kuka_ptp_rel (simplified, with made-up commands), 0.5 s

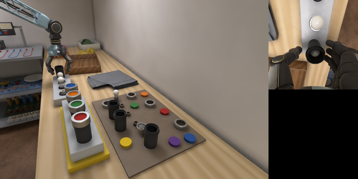R joints -36 66 -54 86 -119 -61 23, 811 64 905, -2 4 -100, -54 84 5, 82, tips 0 -50 176, 30 49 178, 0 55 178, -30 49 178. Torso joints 584. Camera -123 -554 1279, 88 9 -46, 11 -99 2

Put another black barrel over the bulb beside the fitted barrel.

PTP_REL {A1 -1.57, A2 -5.34, A3 -3.62, A4 1.64, A5 -3.73, A6 -3.98, A7 0.64}
GRIP(80.6)
SET_thumb({thumb_x 0.0, thumb_y -1.2, thumb_z -0.2})
SET_index({index_x 0.0, index_y 2.0, index_z -0.6})
SET_middle({middle_x 0.0, middle_y -3.2, middle_z 0.3})
SET_ring({ring_x 0.0, ring_y 1.9, ring_z -0.7})
